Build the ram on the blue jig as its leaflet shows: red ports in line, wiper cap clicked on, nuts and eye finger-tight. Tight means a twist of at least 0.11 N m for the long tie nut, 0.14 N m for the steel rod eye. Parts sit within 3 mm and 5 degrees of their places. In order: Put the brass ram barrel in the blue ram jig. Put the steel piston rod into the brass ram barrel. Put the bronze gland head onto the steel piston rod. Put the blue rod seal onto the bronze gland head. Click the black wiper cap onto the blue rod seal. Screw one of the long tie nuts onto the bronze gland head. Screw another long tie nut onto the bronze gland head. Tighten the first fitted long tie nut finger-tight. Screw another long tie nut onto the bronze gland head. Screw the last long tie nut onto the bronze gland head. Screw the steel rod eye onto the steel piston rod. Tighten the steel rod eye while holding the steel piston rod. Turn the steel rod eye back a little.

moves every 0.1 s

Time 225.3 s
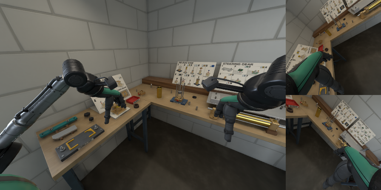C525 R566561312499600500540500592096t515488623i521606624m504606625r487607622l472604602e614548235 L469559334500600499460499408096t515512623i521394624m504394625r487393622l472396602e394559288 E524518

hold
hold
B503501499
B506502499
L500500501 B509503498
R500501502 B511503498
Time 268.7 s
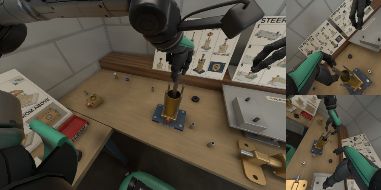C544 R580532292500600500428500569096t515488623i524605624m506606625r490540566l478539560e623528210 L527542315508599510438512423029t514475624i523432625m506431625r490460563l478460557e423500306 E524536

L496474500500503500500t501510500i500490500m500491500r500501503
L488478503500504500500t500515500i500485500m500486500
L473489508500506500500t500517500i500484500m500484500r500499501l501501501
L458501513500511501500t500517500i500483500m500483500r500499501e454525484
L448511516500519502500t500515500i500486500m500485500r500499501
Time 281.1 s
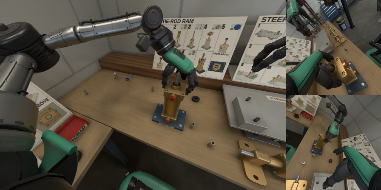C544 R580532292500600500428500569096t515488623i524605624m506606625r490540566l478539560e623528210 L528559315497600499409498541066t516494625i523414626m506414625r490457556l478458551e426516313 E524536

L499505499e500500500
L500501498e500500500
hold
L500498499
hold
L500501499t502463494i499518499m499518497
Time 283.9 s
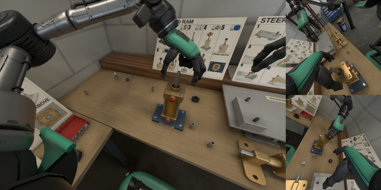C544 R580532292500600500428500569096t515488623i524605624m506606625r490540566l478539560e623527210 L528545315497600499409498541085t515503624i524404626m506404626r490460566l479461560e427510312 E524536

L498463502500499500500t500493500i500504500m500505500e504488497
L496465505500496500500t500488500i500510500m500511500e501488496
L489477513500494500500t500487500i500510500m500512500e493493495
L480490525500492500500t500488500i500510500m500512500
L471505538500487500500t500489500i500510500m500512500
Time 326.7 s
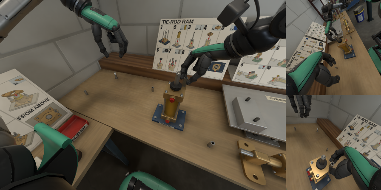C544 R536551318468594490471500596016t514532624i525562625m507564626r490540560l478540553e613533239 L472532339500600500400500506040t515480625i523426625m506425626r490459566l478461560e394520292 E524536

R499500503499443501500i499500500r500500502
R498500503500442501500r500500502l500500502
R497500502500447501500t500505500i499495500m500494500r500501505l500499504
R497499501500459500500
R498499500501474500500t500505500i500494500m500494500e477493521
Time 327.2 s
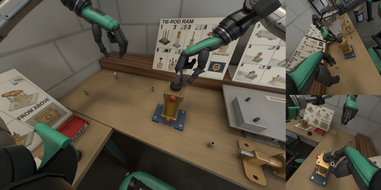C544 R536550318487594467407499536010t515534625i524559626m507559626r490540565l478539559e597536256 L472532339500600500400500507040t515480625i523426625m506425626r490459566l478461560e394520292 E524536

R499499500501487500500t500502499i500498499m500498499
R501500499500503499500t501513496i499494498m499495497r500500499l501500499
R502500498500520499500t502523491i498490496m499491495r500500497l501500497
R503500498500537500500t503529487i497487494m499487493e534503469
R503500497500550500500t504527488m499486493r500500497l501500497
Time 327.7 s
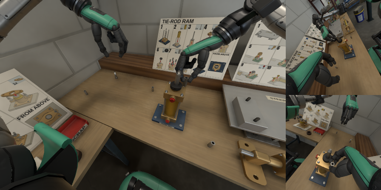C544 R536550318483594470413500549007t514536624i524557625m506559626r490540564l479539557e602536253 L472532339500600500400500507040t515480625i523426625m506425626r490459566l478461560e394520292 E524536

R502500497500556500500t505527488i497486494m499485492r500500497
R502500497501556500500r500500497l501501498
R501499497501555500500i498486495r500500497l500500498
R500499496500554501500
R499499496500554501500r500501497l500500498
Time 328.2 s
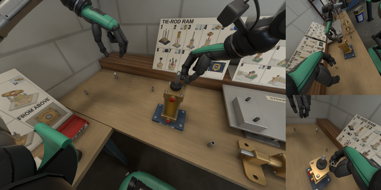C544 R536551318466594497491500600006t514537624i524557625m506559626r491540560l479539554e614531237 L472532339500600500400500507040t515480625i523426625m506425626r490459566l478461560e394520292 E524536

R499499497500556501500
R498499497500557500500
R498499498500548500500i497486494m500484492r499501499l500501499
R498499499499536500500t504521492i498489496m500487494
R499499499499521500500t502508498i499496499m499495498r500500499
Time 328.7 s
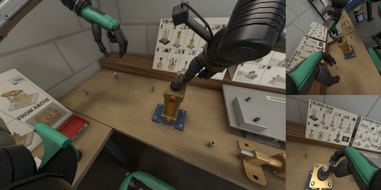C544 R536551318475594525569499572006t514537624i524557625m507559626r490542557l479540552e605523248 L472532339500600500400500506040t515480625i523426625m506425626r490459566l478461560e394520292 E524536

R499499500499508500500t501500500i500501500m499500500r501499500l500499501
R500499500499490500500t500499500i500501500m499502500
R501499501499473500500t501499500i500502500m500503500e520508479
R503500501499457500500t501498500i500502500m500503500
R503500501500447500500t500497500i500503500m500503500
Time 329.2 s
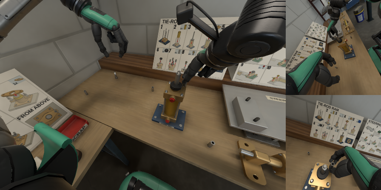C544 R536551318470594516549500587012t514534624i524560626m506562626r491541557l478539552e609525244 L472532339500600500400500507040t515480625i523426625m506425626r490459566l478461560e394520292 E524536

R502500502500443500500
R501500503500444500500t500498500r499500503l501500502e507516490
R500499504500445500500t501499500i499501500m500499500r499499504l500501504
R500499504500444501500r499500507l500500504
R499499504500443501500m501499499r500500505
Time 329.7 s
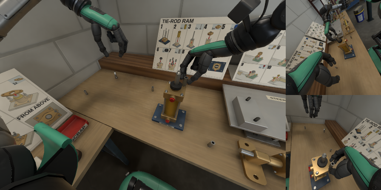C544 R536550318471594484455501589016t515531624i524563626m506563626r490540562l478540556e611534241 L472532339500600500400500506040t515480625i523426625m506425626r490459566l478461560e394520292 E524536

R498500504500442501500l500500502
R497500503500446501500t500504500i500494500m500495500r500500502l501500503
R497500501500457501500
R498499500500472500500t500504500i500493499m500495500
R499499499500486500500t500499500i500498499m500494500
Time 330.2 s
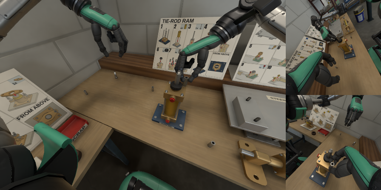C545 R536550318489594467404499529010t515533625i524558626m506558626r490540566l479539560e596535258 L472532339500600500400500506040t515480625i523426625m506425626r490459566l478461560e394520292 E524536

R501500499500501500500t501509497i499494498m500496498r500500499l500500499e502497498
R502500499501519500500t502521492i498490496m500492495r500500497l500500497e520500484
R503500498501536499500t503529487i497486494m499488492
R503500497500550500500m499487493r500500497l501500497
R503499496500556500500t505526489m499486493r500500497
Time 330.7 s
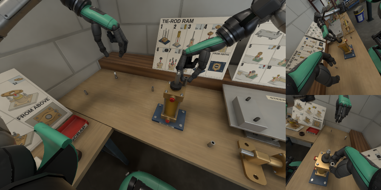C544 R536550318479594473423500563006t513536623i524557625m506558625r490540563l479539557e605536249 L472532339500600500400500507040t515480625i523426625m506425626r490459566l478461560e394520292 E524536

R502499496500557501500r500500497l501501498
R501499496501556500500m499485492r500500497l500500498e520481470
R500499496501555500500
R499499496500554501500t507525490r500501497l500500498
R498500496500556501500
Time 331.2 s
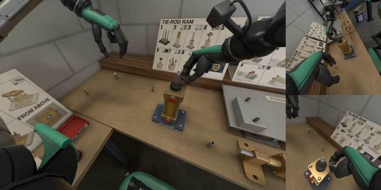C544 R536551318466594503510500600006t512537623i524557625m506559626r490540559l479540553e614529237 L472532339500600500400500507040t515480625i523426625m506425626r490459566l478461560e394520292 E524536

R497499497500557500500t507521492i498488495m499487493
R497499498500550500500t502509497i499495498m500494497r500500501
R497499498500537500500t499500500i499500500m500501500r500499501l500500501
R498499499500521500500t500499500i499501500m500502500
Rt500499500i500502500m500502500
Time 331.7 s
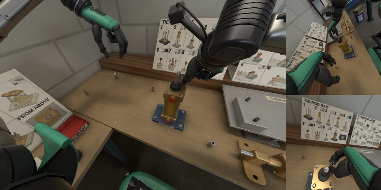C544 R536551318477594526574500567009t512535624i524559626m506560626r490540559l479540553e604522250 L472532339500600500400500507040t515480625i523426625m506425626r490459566l478461560e394520292 E524536

R500499500500502499500t501498500i500502500m500502500
Rt501497500i500503500m500503500
Rm500502500
R500500500499499500500
R501500501499482500500t501497500
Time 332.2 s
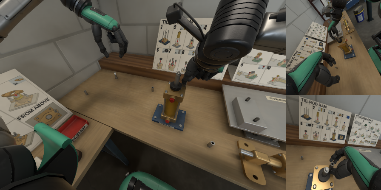C544 R536551318478594527575499566014t512533623i524562626m506563626r490540559l479540553e603522251 L472532339500600500400500507040t515480625i523426625m506425626r490459566l478461560e394520292 E524536

R502500501499460500500
R503500501500447500500
R503500501500444500500t500499500r500500501l500500501e523520470
R502499503501444500500t501500501r500500503l500500502
R501499504501445501500r500500504
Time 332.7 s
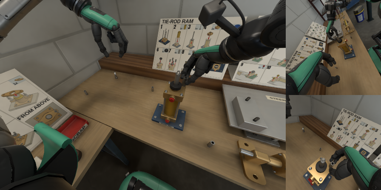C544 R536551318467594500502501600017t513531623i524562626m506563626r490540560l478540554e613530238 L472532339500600500400500506040t515480625i523426625m506425626r490459566l478461560e394520292 E524536

R500499505500445501500t502500501r500500502l500500502
R499500504500443501500r500500502
R498500503500442501500t501503500i500495500m500496500r500501504l501499504
R498500503500444501500t500505500i500494500m500494500
R497499502500450501500t500505500i500494500m500494500e462496538
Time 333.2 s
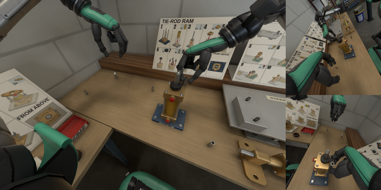C544 R536550318481594471418500557011t515533624i524559626m506560626r491540565l479539559e603536251 L472532339500600500400500507040t515480625i523426625m506425626r490459566l478461560e394520292 E524536

R498499501500464500500t500504500i500499499m500500499l500500501
Rt501507498i499495498m500496498
R501500499501509500500t501518493i498491496m500492496r499500497l500500498
R502500498501530500500t502527488i497486495m499487494
R503500497501547500500t502528488r500500497l501500497e539502462
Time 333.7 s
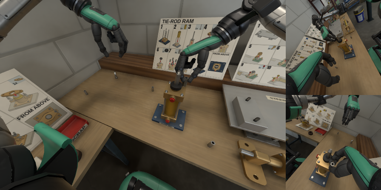C544 R536550318484594469411500545006t515536624i524555625m507558625r490540564l479539558e600536254 L472532339500600500400500507040t515480625i523426625m506425626r490459566l478461560e394520292 E524536

R503499497500555500500m499486493r500500497l501501497
R503499497500557501500i497488495
R502499497500555501500r500500497l500500498
R501499497501554500500r500500497l500500498
R500500496500554500500
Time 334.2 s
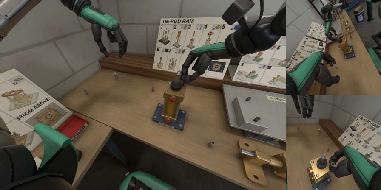C544 R536550318466594495485500599005t514536624i524555625m507559625r490540560l479540554e614531238 L472532339500600500400500507040t515480625i523426625m506425626r490459566l478461560e394520292 E524536

R499500496500555500500t504526488r500501497l500501498
R498499497500557501500
R498499497500551500500
R498499498500540500500t504524489r500501499l500501499
R499499499500525499500t502512496i499494498m499493497
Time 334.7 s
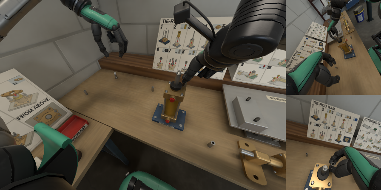C544 R536551318474594524567500574005t514537624i524555625m507559625r490541557l478541552e606523248 L472532339500600500400500507040t515480625i523426625m506425626r490459566l478461560e394520292 E524536

R500499499500513500500t501500500i500501500m500500501r500500501l500500501
R501499499499496500500t500499500m500501500r500499501l500499501
R501499500499478500500t500499500i500502500m500502500
R502500501499461499500t500499500i500502500m500502499e526513471
R503500501500449499500t500498500i500503500m500503500
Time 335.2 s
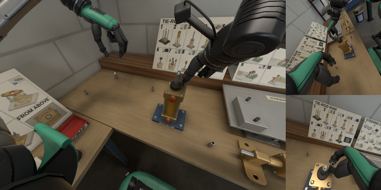C544 R536551318471594518554500584011t515534624i524558625m507562626r490541558l478540552e609525245 L472532339500600500400500506040t515480625i523426625m506425626r490459566l478461560e394520292 E524536

R503500502500443500500t500497500
R502499503500443501500m500501500
R501499504501445501500t500499500
R500499504501445501500
R499500504500443501500i500502500r500500501l501500501
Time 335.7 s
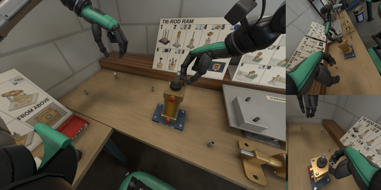C544 R537550318469594486461501592016t515531624i524561626m507563625r490541558l478540552e612534240 L472532339500600500400500506040t515480625i523426625m506425626r490459566l478461560e394520292 E524536

R498500504500442501500r500500503l501499502e470506538
R497500503500444501500t500503500i499496500m499496500r500500508l501499507
R497499502501454501500t500504500m499494500
R497499500500467500500t500504500i500494500
R499499500500482500500t500502500i500497499m500494499l500500501
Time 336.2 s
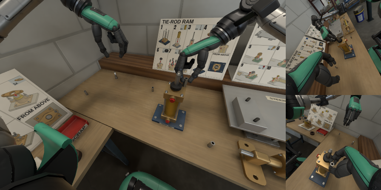C544 R536550318489594467405499531010t515534624i524558626m506559626r490541566l479539559e596536258 L472532339500600500400500507040t515480625i523426625m506425626r490459566l478461560e394520292 E524536

R501500499500496499500t501506498i499496498m500497498
R502500499501514500500t502517494i498493497m500493496r500500497l500500498
R503500498500531500500t503526489i498488496m499488494e530503475
R503499498500546500500t503527488i498488495m499487493r500500497l501500497
R503499497500554500500i497487495r500500497
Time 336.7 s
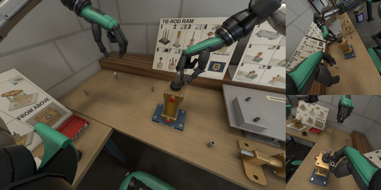C544 R536550318480594472419500559005t515537623i524556625m506558625r490541563l479539557e604536251 L472532339500600500400500506040t515480625i523426625m506425626r490459566l478461560e394520292 E524536

R502499496501556500500t503525489m500486493l501501498
R501499497501555500500r500500497l500500498
R500499497500555501500t504524490l500500498
R500499497500554501500r499500497l500500498
R499499497500555501500
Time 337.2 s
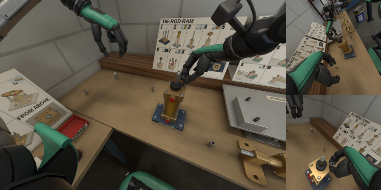C544 R536551318466594501503500600005t514537623i524556625m507559625r490541559l479540554e614530237 L472532339500600500400500507040t515480625i523426625m506425626r490459566l478461560e394520292 E524536

R498499497500557500500r500501498l500501498
R498499497500552500500
R498499498500541500500
R499499499500527500500t503513496i499494498m499492497
R499499500500514500500t501500500i500501500m500499500r500499501l500500501
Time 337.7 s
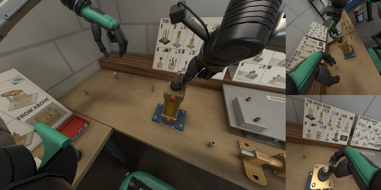C544 R536551317477594526572499569005t514537624i524556625m507559625r490541557l479541552e604523249 L472532339500600500400500506040t515480625i523426625m506425626r490459566l478461560e394520292 E524536

R500499500499497500500t500499500m500501500
R501499501499479500500t500499500i500502500m500502500e516504483
R502500501499463500500t500499500i500502500m500502500
R502500501500450500500t500498500i500503500m500502500
R503500502500444500500t500498499m500502499
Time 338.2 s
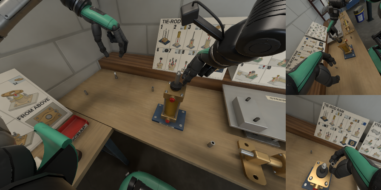C544 R536551318469594513538500592012t514533624i524559626m507562626r490540558l478541553e611527242 L472532339500600500400500507040t515480625i523426625m506425626r490459566l478461560e394520292 E524536

R503499503500444501500
R501499504500445501500t500499500i500502500r500500501l500499501
R500499504500444501500
R498499504500443501500
R498500503500442501500t501500501i500501500r500500503l500500502
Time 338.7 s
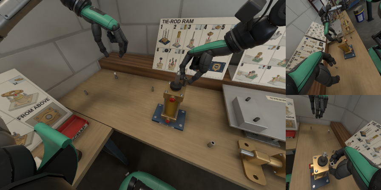C544 R537550318472594480444501583016t514532624i524562626m507563625r491540559l478540554e610536244 L472532339500600500400500506040t515480625i523426625m506425626r490459566l478461560e394520292 E524536

R497500503500443501500t501501501i500496500m500498501r500500507l501499506e464501540
R497500502500453501500t501504501i500494500m500496501
R497499501501466501500t501505500i500494500m500495500
R499499499501481500500t501506500i499498500m500494500
R501499499500494499500t500501499i499500499m500494499
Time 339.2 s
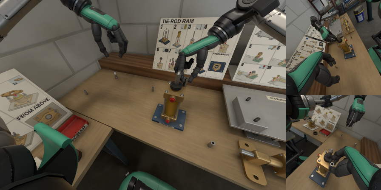C544 R536550318490594467403499526009t515534625i524558626m507559626r491540566l479539560e595535259 L472532339500600500400500506040t515480625i523426625m506425626r490459566l478461560e394520292 E524536

R502499499500512499500t501512496i499493498m499496498r500500499l500501499
R502500498500529500500t502520493i498488496m499491495r500500497l500500497
R503500497501546500500t503529487i497484494m499487493e539503463
R503500497500555500500t503525490i497487495m500489494r500500497l501500497
R502499496500557501500t504526488m499488493r499500497
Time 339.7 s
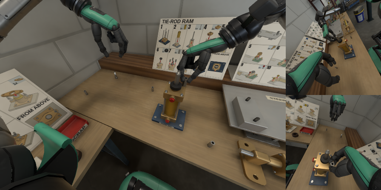C544 R536550318476594476431500573005t514537624i525555625m506559626r491540563l479539557e607536247 L472532339500600500400500507040t515480625i523426625m506425626r490459566l478461560e394520292 E524536

R501499496501556501500t504526488i496487494m499486492l501501498
R500499497501555500500r500500497l500500498e514479478
R500499497500554501500t505526489l500500498e504482493
R499499497500555501500r500501497l500500498
R498499498500557501500
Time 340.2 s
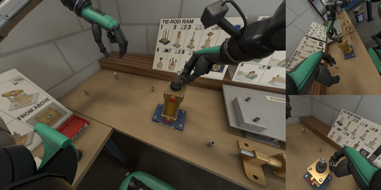C544 R536551318467594507521500598005t514538624i524555625m506559625r490540558l479539553e613528239 L472532339500600500400500507040t515480625i523426625m506425626r490459566l478461560e394520292 E524536

R498499498500554501500t503515495i498492497m499491496r500500499
R498498499500543501500t500502500i500499500m500499500r500499501l500500501
R499498499500528500500t500499500i500501500m500501500
R500499499499513500500t500499499i500502500m501502500r500500501
R500500500499504500500t501499499i500502499m500502499
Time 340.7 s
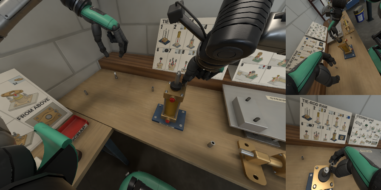C544 R536551318477594527575499566009t512535624i525557626m506560625r490540559l478540553e603523250 L472532339500600500400500507040t515480625i523426625m506425626r490459566l478461560e394520292 E524536

Rt501498500i500502500m500503500
Rt501497500i499503500m500504500
R501500500499490499500t501497500m500502500
R501501501499469499500t501497500i500502500m500499500e522508476
R503501501500451500500t501497500
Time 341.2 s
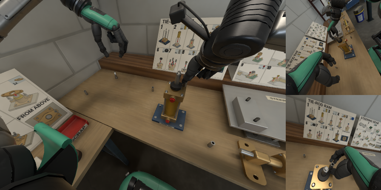C544 R536551318474594521563500578014t514533623i524561625m506564625r490540559l478540554e607524247 L472532339500600500400500506040t515480625i523426625m506425626r490459566l478461560e394520292 E524536

R503501501500444500500
R503501502500444500500t499498500
R501499504500445501500t500500501i500501500r500500502l500500502
R500499504501445501500l501499503
R499499504501444501500r500500502
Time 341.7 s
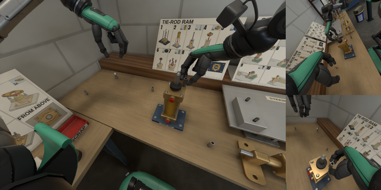C544 R537551318468594490471501596017t514531624i524562625m506562625r490540561l479539555e613534239 L472532339500600500400500507040t515480625i523426625m506425626r490459566l478461560e394520292 E524536

R499499503500442501500t501501500i499498500m500499500r500500505l500500504
R498499503500443501500t501505500i499495500m500496500
R497500503500446501500i500495500m500496500
R497500501500459500500t500505500i500498500m500495500e467493532
R498499500500475500500t500501500i500500499m500495500
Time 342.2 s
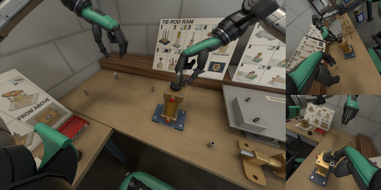C544 R536551318487594468406500535010t515534625i524559626m506558625r490540565l478539559e597536257 L472532339500600500400500507040t515480625i523426625m506425626r490459566l478461560e394520292 E524536

R500499499500499500500t501508497i499495498m500498498
R502499498500521500500t502518493i498489497m499493496r500500498l501500498
R504500497501541500500t502522492i498489497m499493496r500500497
R503499497501553500500t503521492m499490495l501501497e540498458
R503500496500557500500t504523491i498488495m500488494r500500497
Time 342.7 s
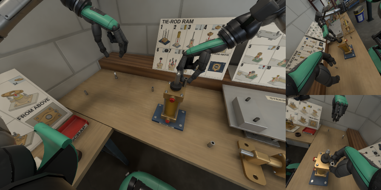C544 R536551318476594475428500569007t514536624i524558626m506559625r491540563l479539557e607536247 L472532339500600500400500507040t515480625i523426625m506425626r490459566l478461560e394520292 E524536

R502500496500556500500t505525489i497487494m500487493r500500497l500500498
R500499496501554500500t505525489i497486494m499486493l500500498
R499499496501554501500t507525489r500500497l500500498
R499499496500555501500l500501498
R498499497500557501500
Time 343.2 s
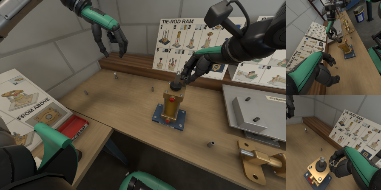C544 R536551318466594505516500599004t513538623i525558625m505558625r491540559l479540554e613529238 L472532339500600500400500507040t515480625i523426625m506425626r490459566l478461560e394520292 E524536

R497499498500555500500i496485494r499501498l500501498
R497499499501545500500
R498498500500531499500t505516494i497490496m501492496r500500499
R499498500500517500500t501504499i499498499m500498499r501499501l500500501
R499499501500503500500t500499500i500501500m500501500
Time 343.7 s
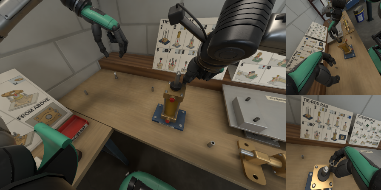C544 R536551317477594526574500567006t512537624i525558625m505557625r490540557l478541552e604523250 L472532339500600500400500507040t515480625i523426625m506425626r490459566l478461560e394520292 E524536

R500499501500485500500t500499500i500502500m499502500r500500501
R502499501499468499500t501499500i500502500m500502500
R503500502499453499500t501499500i500502500m500503500e527514467
R502500503500445500500t501498500i500502500
R502499503501443501500m500501500
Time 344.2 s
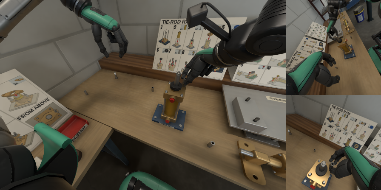C544 R536551318468594508525500597012t513534624i525561625m504561625r491540558l478541553e612528240 L472532339500600500400500507040t515480625i523426625m506425626r490459566l478461560e394520292 E524536

R502500503500445501500i500502500
R501500504500445501500t501499500m501500500r500500502l501499502
R499500504500444501500t501498500m501501500r500500504l500499504
R498499504500443501500t501498500i499500500r500499503l500500503
R497499503500442500500t501500501i499498500m501500501r499500506l500499505
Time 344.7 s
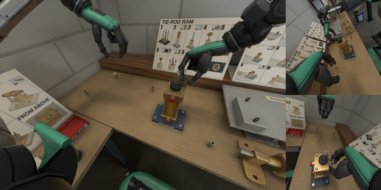C544 R537551318475594477434501575016t514531624i524563625m505562625r491540562l478540556e608536246 L472532339500600500400500506040t515480625i523426625m506425626r490459566l478461560e394520292 E524536

R497500502501449501500t501504501i499494500m501496501
R497500501501461501500
R499500500500477500500t501506500i500494500m500494500
R500499499500489499500t500501499i500499499
R501500499500507499500t501511496i499496498m500496497r500500499l501500499e508498494
